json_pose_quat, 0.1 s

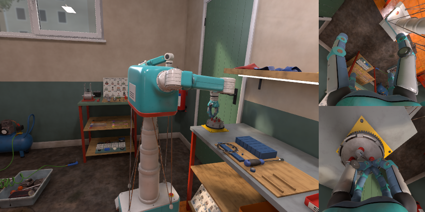R 486 -75 97, 0 0 -100, 14 99 0, 3, tips 0 -9 122, 11 0 122, 0 7 120, -11 0 122. L 299 363 330, 0 0 -100, 0 -100 0, 126, tips 0 73 123, 73 0 123, 0 -73 123, -73 0 123. Base. Camera -366 -1096 482, 36 90 -24, 93 -36 3
{"right": {"position": [0.486, -0.075, 0.097], "rotation": [0.001, 0.071, 0.997, 0.001], "gripper": 0.003, "thumb": [0.000, -0.009, 0.122], "index": [0.011, 0.000, 0.122], "middle": [0.000, 0.007, 0.120], "ring": [-0.011, 0.000, 0.122]}, "left": {"position": [0.299, 0.363, 0.330], "rotation": [0.000, 1.000, -0.001, 0.000], "gripper": 0.126, "thumb": [0.000, 0.073, 0.123], "index": [0.073, 0.000, 0.123], "middle": [0.000, -0.073, 0.123], "ring": [-0.073, 0.000, 0.123]}, "base": [0.000, 0.000, 0.000]}

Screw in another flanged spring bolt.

{"right": {"position": [0.486, -0.076, 0.098], "gripper": 0.000, "thumb": [0.000, -0.004, 0.119], "index": [0.003, 0.000, 0.118], "middle": [0.000, 0.001, 0.117], "ring": [-0.003, 0.000, 0.118]}}
